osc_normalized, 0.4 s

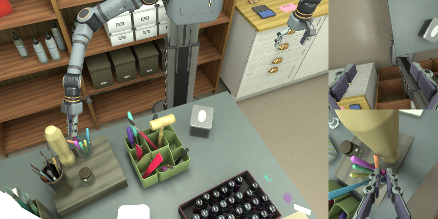R 502 -635 225, 50 -21 -84, -68 -69 -23, 11. L 402 337 481, 0 0 -100, 0 -100 0, 106. Camera 1224 -353 1240, -60 11 -79, 18 98 0

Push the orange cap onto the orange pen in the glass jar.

[-0.003, -0.003, -0.005, 0.001, 0.002, -0.015, 0.51, 0.000, 0.000, 0.000, 0.000, 0.000, 0.000, -1.00]
